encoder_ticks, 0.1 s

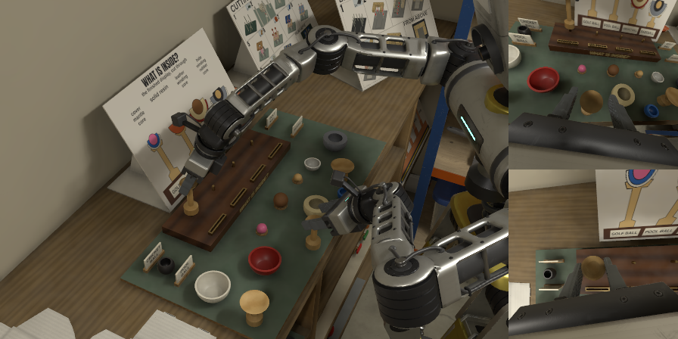R joints 96 12 -108 56 -99 70 70, 650 -120 137, 39 -16 -91, -37 -93 0, 39. L joints 87 27 -113 131 19 -61 -93, 377 -31 102, 57 -51 -65, -67 -74 0, 56. Torso joints 453. Base. Camera 576 841 992, -6 -76 -65, -100 7 0
3144,2182,817,2689,920,2841,2849,39,3034,2360,763,3542,2261,1353,985,56,453,0,0,2048

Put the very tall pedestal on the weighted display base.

3135,2180,814,2686,915,2833,2852,33,3016,2358,754,3532,2233,1355,989,56,453,0,0,2048
